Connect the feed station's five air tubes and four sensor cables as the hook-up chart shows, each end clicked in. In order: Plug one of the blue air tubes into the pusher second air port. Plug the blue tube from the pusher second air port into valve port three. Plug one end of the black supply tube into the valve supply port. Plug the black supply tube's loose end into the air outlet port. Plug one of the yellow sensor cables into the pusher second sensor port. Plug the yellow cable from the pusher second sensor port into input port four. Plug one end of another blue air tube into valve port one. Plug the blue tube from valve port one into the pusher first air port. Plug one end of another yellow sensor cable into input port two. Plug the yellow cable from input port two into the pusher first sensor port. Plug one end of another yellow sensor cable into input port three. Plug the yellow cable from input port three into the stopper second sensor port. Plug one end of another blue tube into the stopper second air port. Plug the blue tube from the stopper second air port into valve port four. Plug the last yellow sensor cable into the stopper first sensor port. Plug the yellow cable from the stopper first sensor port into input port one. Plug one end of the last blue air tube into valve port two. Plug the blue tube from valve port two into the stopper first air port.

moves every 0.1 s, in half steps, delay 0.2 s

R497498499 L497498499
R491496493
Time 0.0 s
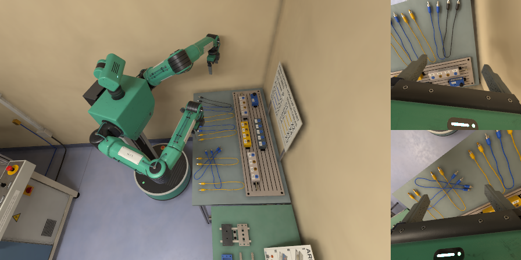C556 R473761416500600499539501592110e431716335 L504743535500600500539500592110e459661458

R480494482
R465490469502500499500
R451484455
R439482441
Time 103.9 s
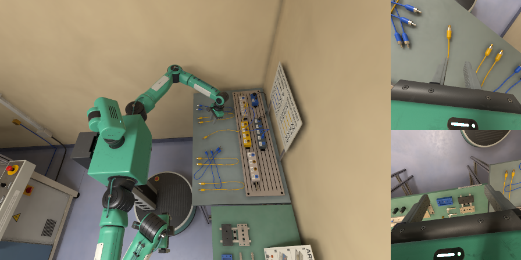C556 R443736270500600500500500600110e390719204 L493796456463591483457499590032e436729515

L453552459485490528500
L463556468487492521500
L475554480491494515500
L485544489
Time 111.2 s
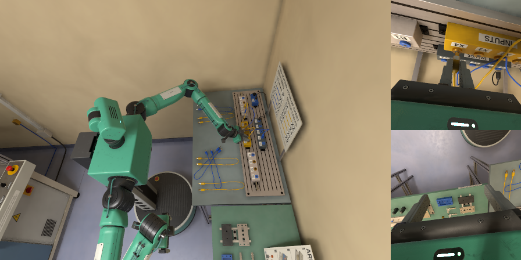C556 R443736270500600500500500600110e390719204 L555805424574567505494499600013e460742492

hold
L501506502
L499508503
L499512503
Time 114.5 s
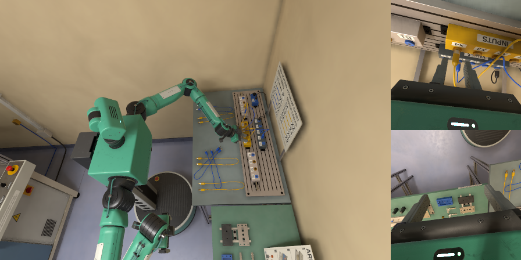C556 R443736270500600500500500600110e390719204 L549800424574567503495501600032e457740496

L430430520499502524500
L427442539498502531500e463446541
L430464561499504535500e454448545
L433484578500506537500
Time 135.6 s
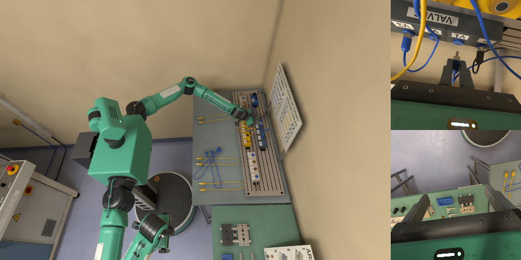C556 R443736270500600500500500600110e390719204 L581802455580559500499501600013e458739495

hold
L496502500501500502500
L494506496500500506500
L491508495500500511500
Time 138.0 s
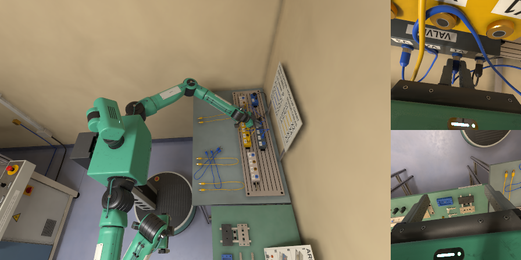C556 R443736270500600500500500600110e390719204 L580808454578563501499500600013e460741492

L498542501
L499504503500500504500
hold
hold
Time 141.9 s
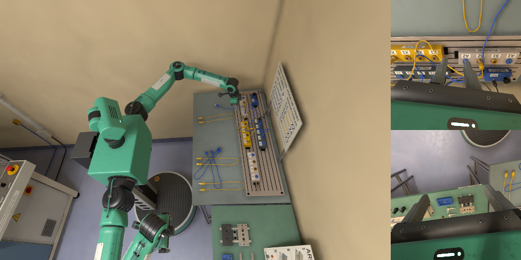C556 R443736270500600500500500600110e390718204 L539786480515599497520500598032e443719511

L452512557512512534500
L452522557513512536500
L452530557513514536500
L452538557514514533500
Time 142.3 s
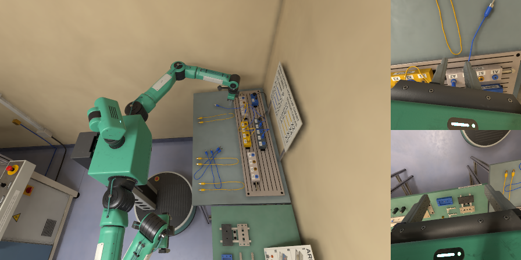C556 R443736270500600500500500600110e390719204 L529788493489599503529500596032e444719509

L452540557516512533500e524514484
L451542555516512533500e527514480
L451542555516512533500
L453546554515512531500
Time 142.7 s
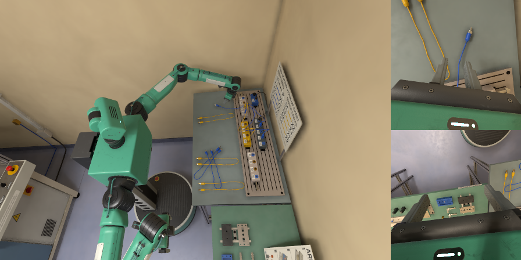C556 R443736270500600500500500600110e390719204 L519796505465593514538500592032e448721507

L458550550514512529500
L466554538514510523500
L476554525510506513500
L486544514505504507500
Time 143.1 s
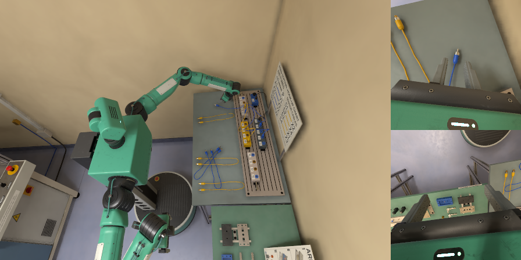C556 R443736270500600500500500600110e390719204 L510806516447580527546500589032e452727503

L492532508502502504500
L494514502
L496504500
hold
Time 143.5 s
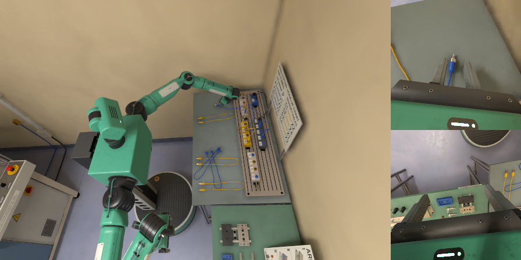C556 R443736270500600500500500600110e390719204 L506816520442575533549500587032e455733500

hold
hold
L500498500
L499498498
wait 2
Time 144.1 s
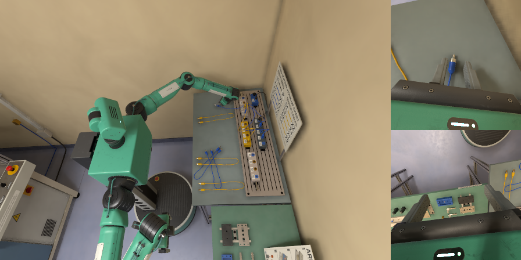C556 R443736270500600500500500600110e390719204 L506817520442575533549500587032e455733500

hold
L495508498
L492518497
L492524497
L495522498e512512488
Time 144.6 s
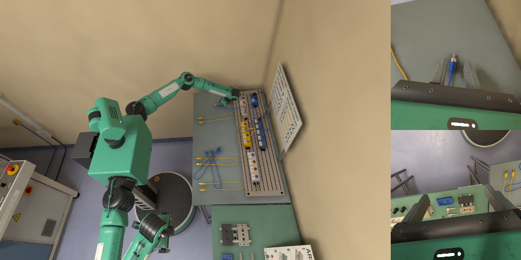C556 R443736270500600500500500600110e390719204 L506818519442575533549500587032e455734500

L497520497
L497516499
L497510499
L498502501
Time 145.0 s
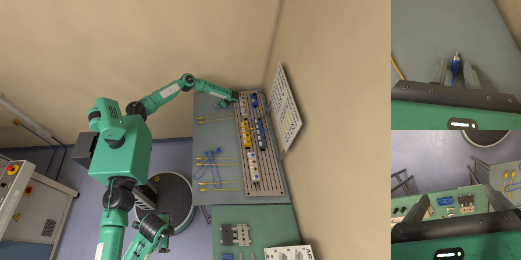C556 R443736270500600500500500600110e390719204 L505823519442575533549500587032e456736498

hold
L498498501500500500468
L497498499
hold
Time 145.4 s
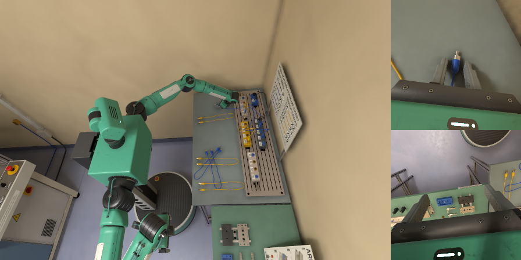C556 R443736270500600500500500600110e390719204 L505824519442575533549500587032e456737498

hold
L498496501
L498484501499498498500
L501466497498498496500
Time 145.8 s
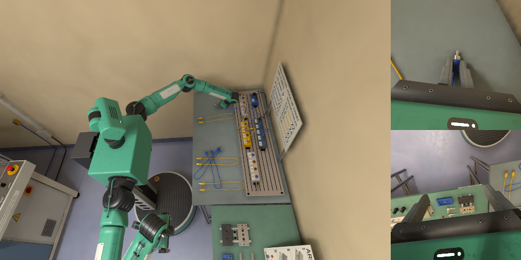C556 R443736270500600500500500600110e390719204 L505824519442575533549500587013e456737498

L507446495495496489500
L512432493491492484500
L516430491487488475500
L521438489483488470500e466460533
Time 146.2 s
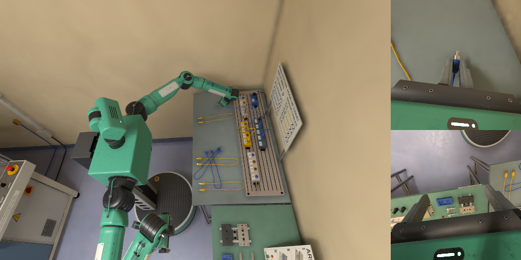C556 R443736270500600500500500600110e390719204 L507816518446579530547499588013e453733501

Re503498501 L525446487484488467500
L526448485484486467500
L528454484486486467500
L529462486486486467500
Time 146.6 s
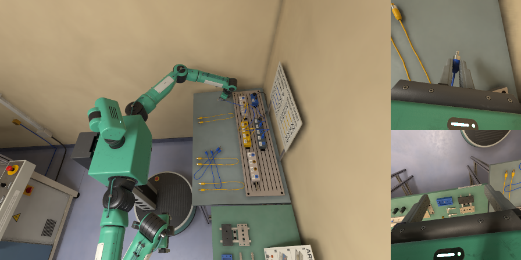C556 R443736270500600500500500600110e390719204 L512803516462591516539499592013e445724509

L534468484487486464500
L535476481487486464500
L537482480489486463500
L539486479489488463500
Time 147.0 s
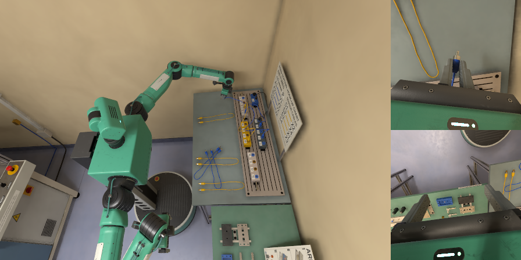C556 R443736270500600500500500600110e390719204 L519796513485599505529500596013e437721514

L539488479492488464500
L539488479492486464500
L539486479494486464500
L539486479494486464500
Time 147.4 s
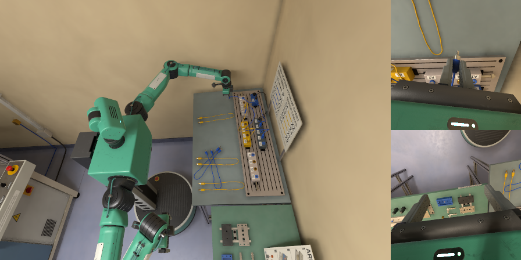C556 R443736270500600500500500600110e390719204 L528793508511599498519500598013e431721518

L539486479495488461500
L540486481495488461500
L540488486495488463500
L544490492497486462500
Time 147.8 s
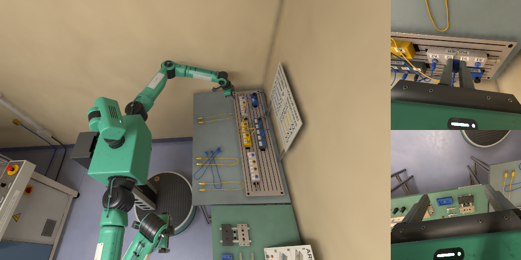C556 R443736270500600500500500600110e390719204 L537791504538593496510500600013e426723520

L551498518498486464500e502506499
L557506548499488466500e513508495
L559516575500490470500
L552528584503492475500
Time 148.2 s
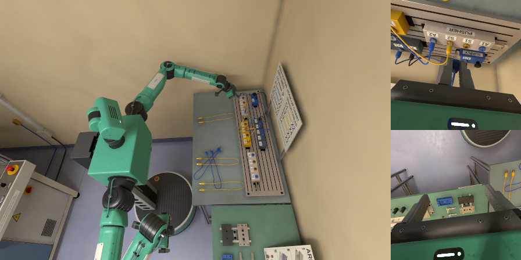C556 R443736270500600500500500600110e390719204 L547790506561579499500501600013e424724521

L541536574503492481500
L530540557501494487500
L516538534
L506530519501498497500
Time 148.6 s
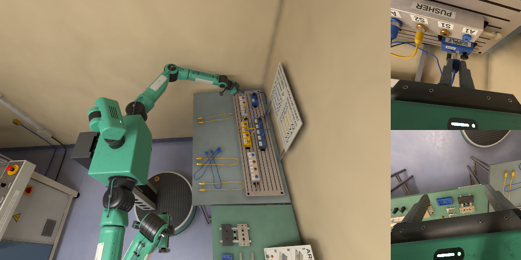C556 R443736270500600500500500600110e391719204 L558797521573569503494501600013e428729519

L501514508
hold
hold
hold
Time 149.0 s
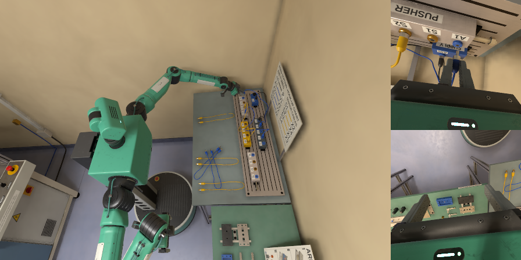C556 R443736270500600500500500600110e391719204 L560802525574567504493501600013e432733517

L497500497501500497500
L494502496500500496500
L491502495500500494500
L491500493500500494500
L491502495500500496500
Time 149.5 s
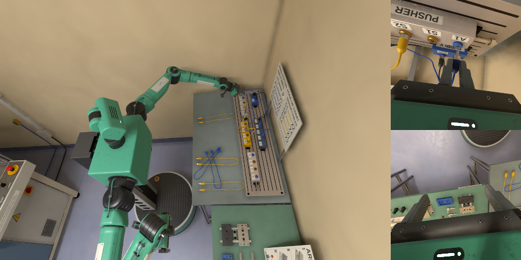C556 R443736270500600500500500600110e391719204 L559803525575565505493501600013e431733517

L495506498
L495508498
L497506499
L500502500
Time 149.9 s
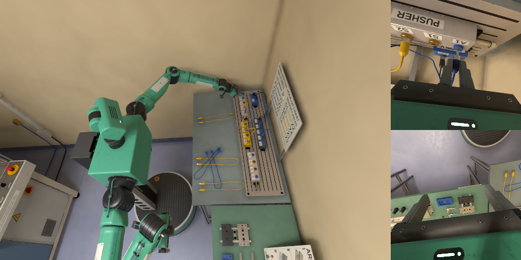C556 R443736270500600500500500600110e391719204 L558804524577563505493501600013e430734518

L504500498
L502500499
L499502498
L497506499
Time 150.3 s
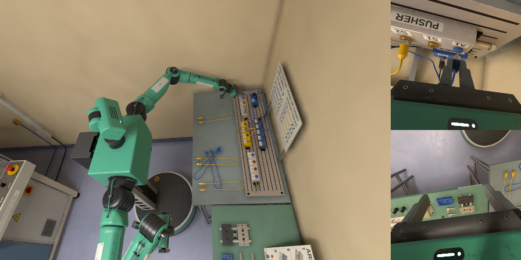C556 R443736270500600500500500600110e391719204 L559805524577564505493501600013e430734517

L497510499
L497512499
L497516499
L497518499
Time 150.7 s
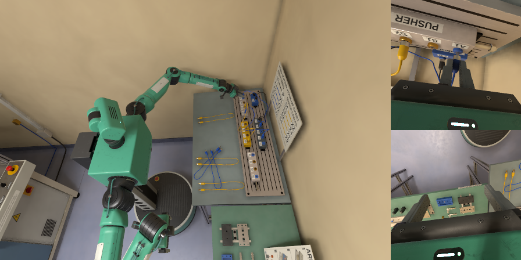C556 R443736270500600500500500600110e391719204 L559806524578563505493501600013e430735517

L499520498
L499524498
L499526498
L499530498
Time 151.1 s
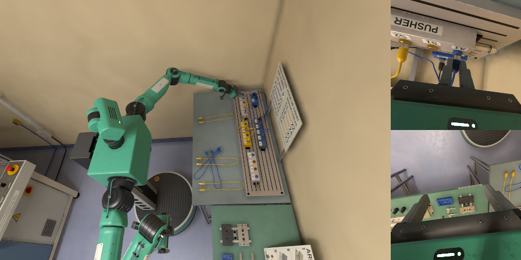C556 R443736270500600500500500600110e391719204 L558807524578562505493501600013e431736517

L497528499e512502493
L497532499e510506492
L497536499e510510492
L502504504500500500500
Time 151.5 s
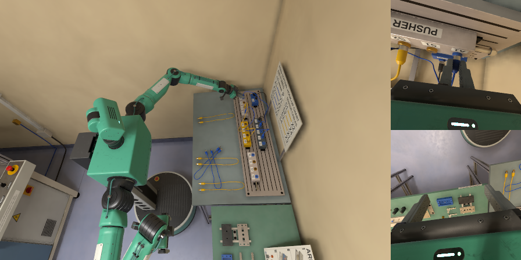C556 R443736270500600500500500600110e391719204 L559808524579561505493501600013e431736517

hold
hold
hold
hold
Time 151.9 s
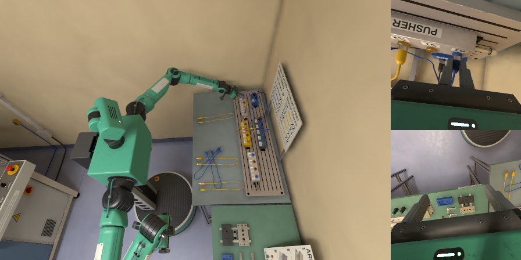C556 R444736270500600500500500600110e391719204 L559808524579561504493502600013e431736517

hold
hold
L501500502
L501498502
hold
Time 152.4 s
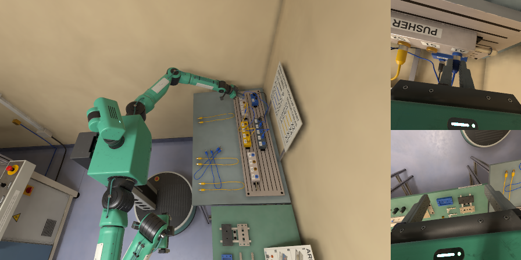C556 R443736270500600500500500600110e391719204 L559808524579561505493502600013e431736517

L501502502
hold
hold
hold
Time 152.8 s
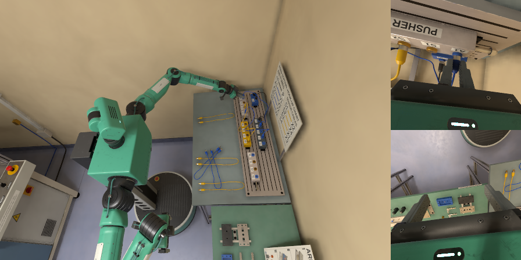C556 R443736270500600500500500600110e390719204 L559808524579561505493501600013e431735517

L498500501
hold
hold
hold
L497498499
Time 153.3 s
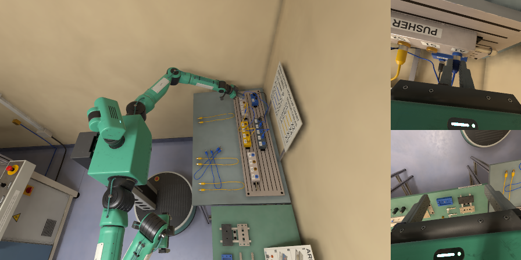C556 R443736270500600500500500600110e390719204 L559808524579561505493501600013e431735517

hold
hold
hold
L498500501500500500518
L499500503
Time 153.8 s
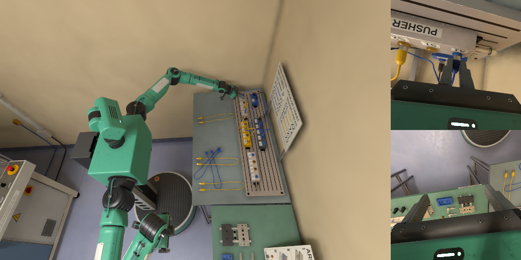C556 R443736270500600500500500600110e390719204 L559808524579561505493501600013e431735517

L490488502
L478472498501500502500
L460454497500500504500
L448440494499500507500
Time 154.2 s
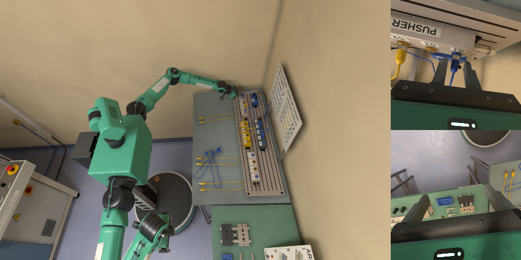C556 R444736270500600500500500600110e390719204 L558807525579561505493501600031e430735517

L436426492498500512500
L431420490499500518500
L426430483498500527500
L424446473497500534500
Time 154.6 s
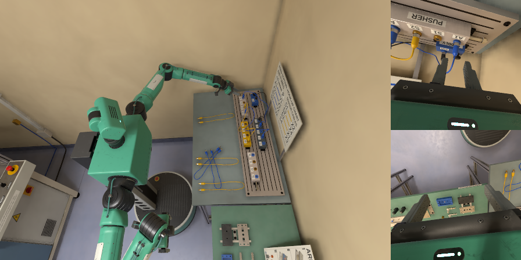C556 R443736270500600500500500600110e390719204 L545791524573568505492501600031e415727524

L428468463496500538500
L433490458497498540500
L436500460498498542500
L436504460498498542500e514488498
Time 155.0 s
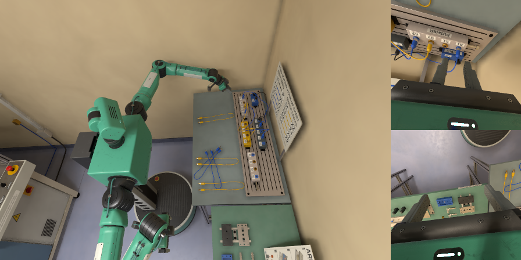C556 R443736270500600500500500600110e390719204 L531784518556583504492501600031e409724526

L437506457497500540500e518490497
L436506455495500541500e522494495
L436506455495498541500e524496496
L437506457495498541500e528496495
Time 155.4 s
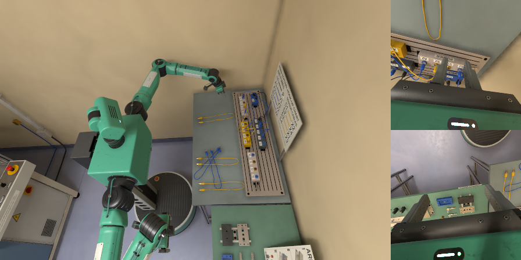C556 R443736270500600500500500600110e390719204 L518785510530595503490500600031e410722526

L437510457495500541500e529496492
Re500498500 L437512457495500541500e530498490
L434518456496498543500e531502491
L435526458496498543500e531506491
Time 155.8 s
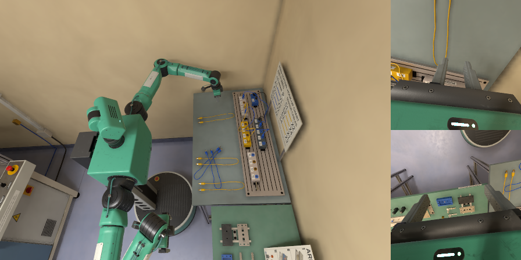C556 R443736270500600500500500600110e390718204 L505787501502600500489500599031e414721525

L437536457495500541500e537508489
L437542457495498541500
L435546458495498541500
L435548458495498539500
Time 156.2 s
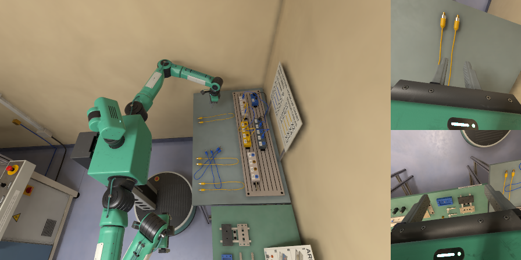C556 R443736270500600500500500600110e390719204 L492794492472596497488500599031e419722523

L438550459496500536500
L441554462496500536500
L453558470497498529500
L468558481497498519500
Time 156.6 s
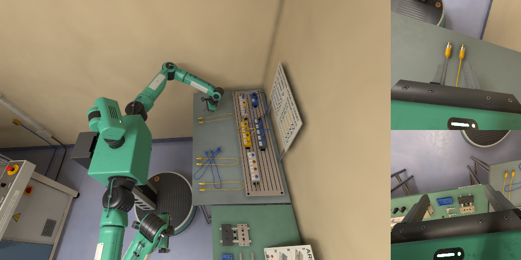C556 R443736270500600500500500600110e390719204 L477806482444583494488499599031e428728519

L480548489498500510500e523518486
L489532494500500504500e518508491
L495516498
L497504499500500500500
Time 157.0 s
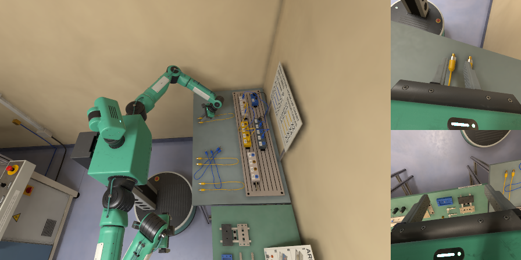C556 R443736270500600500500500600110e390719204 L473816479436577492487499599031e431731517

hold
hold
L497506497500498500500
L493516494
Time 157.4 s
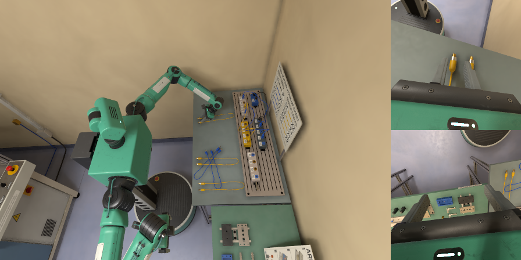C556 R443736270500600500500500600110e391719204 L473817479436576492487499599031e432732517

L493520494500498500500
L495520498
L497518499
L497516499
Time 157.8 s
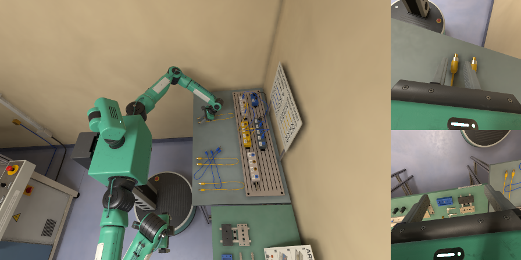C556 R443736270500600500500500600110e391719204 L472821478436576492486499599031e433733516

hold
L498502501
L498498501500500500468
hold
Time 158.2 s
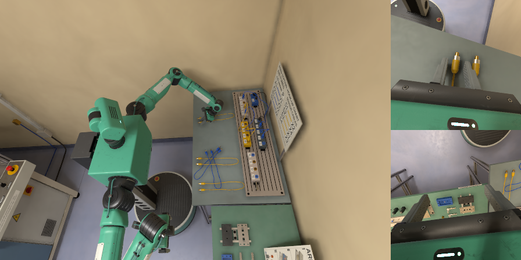C556 R443736270500600500500500600110e391719204 L472824478436576491486499599031e433735516

hold
hold
L498496501
L500484500501500497500
L504468498500500496500
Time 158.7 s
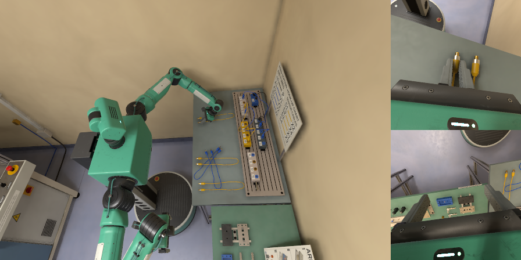C556 R443736270500600500500500600110e391719204 L472823478436576491486499599013e433734516

L512448497502500488500
L521436498501500482500
L532432498502502473500
L542436496504502468500e476466514
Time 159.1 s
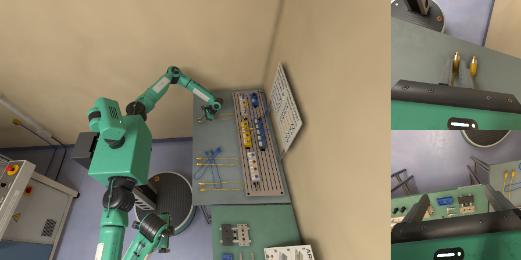C556 R443736270500600500500500600110e391719204 L474816478441580492486499599013e429730518

Re502496499 L546442496504502464500
L548448495504502464500
L550454496504502462500
L554462495504502462500
